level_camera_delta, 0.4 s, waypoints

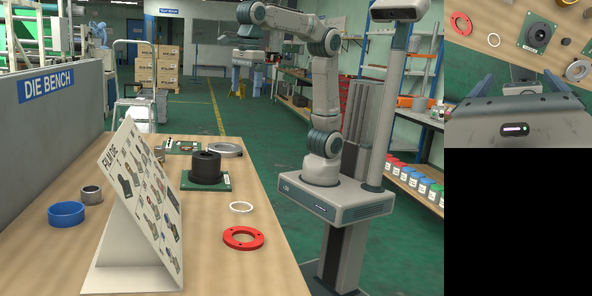R 81 139 1130, 0 100 0, -49 0 87, 110. Base. Camera 471, 2 28 96, 100 -6 0

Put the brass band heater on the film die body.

R500500500 B541495370
